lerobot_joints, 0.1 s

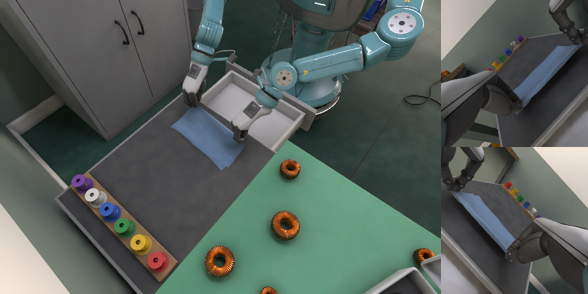R joints 67 4 -46 63 12 -59 34, 731 -53 653, 12 2 -99, 98 15 12, 0, tips 15 37 126, 18 49 125, 5 46 125. L joints 90 26 -92 69 41 -43 57, 736 141 654, 12 -2 -99, -98 15 -12, 0, tips 14 -40 125, 19 -48 125, 4 -48 126. Torso joints 115. Base. Camera 1110 399 1358, -38 -34 -86, -65 76 -2
{"right_j1.pos": 67.3, "right_j2.pos": 4.3, "right_j3.pos": -45.7, "right_j4.pos": 62.8, "right_j5.pos": 12.3, "right_j6.pos": -59.3, "right_j7.pos": 33.8, "right_grip.pos": 0, "right_thumb_x.pos": 14.6, "right_thumb_y.pos": 36.8, "right_thumb_z.pos": 125.5, "right_index_x.pos": 17.7, "right_index_y.pos": 48.6, "right_index_z.pos": 124.8, "right_middle_x.pos": 4.6, "right_middle_y.pos": 45.6, "right_middle_z.pos": 125.1, "left_j1.pos": 90.3, "left_j2.pos": 25.6, "left_j3.pos": -92.1, "left_j4.pos": 68.8, "left_j5.pos": 40.7, "left_j6.pos": -42.9, "left_j7.pos": 56.8, "left_grip.pos": 0, "left_thumb_x.pos": 14.2, "left_thumb_y.pos": -40.0, "left_thumb_z.pos": 124.8, "left_index_x.pos": 18.9, "left_index_y.pos": -47.6, "left_index_z.pos": 124.6, "left_middle_x.pos": 4.5, "left_middle_y.pos": -47.6, "left_middle_z.pos": 125.6, "t1.pos": 114.7, "forward.pos": 0.0, "left.pos": 0.0, "turn_left.pos": 0.0}

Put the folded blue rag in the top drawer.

{"right_j1.pos": 66.3, "right_j2.pos": 6.9, "right_j3.pos": -45.7, "right_j4.pos": 73.4, "right_j5.pos": 11.2, "right_j6.pos": -65.7, "right_j7.pos": 36.0, "right_grip.pos": 1, "right_thumb_x.pos": 16.6, "right_thumb_y.pos": 59.4, "right_thumb_z.pos": 117.9, "right_index_x.pos": 19.2, "right_index_y.pos": 36.5, "right_index_z.pos": 120.4, "right_middle_x.pos": 4.9, "right_middle_y.pos": 40.9, "right_middle_z.pos": 122.5, "left_j1.pos": 91.8, "left_j2.pos": 30.2, "left_j3.pos": -90.6, "left_j4.pos": 79.3, "left_j5.pos": 37.1, "left_j6.pos": -48.3, "left_j7.pos": 61.1, "left_grip.pos": 0, "left_thumb_x.pos": 16.8, "left_thumb_y.pos": -58.0, "left_thumb_z.pos": 117.9, "left_index_x.pos": 19.8, "left_index_y.pos": -36.7, "left_index_z.pos": 119.5, "left_middle_x.pos": 4.9, "left_middle_y.pos": -41.3, "left_middle_z.pos": 122.3, "t1.pos": 115.4, "forward.pos": -0.1, "left.pos": 0.0, "turn_left.pos": 0.0}
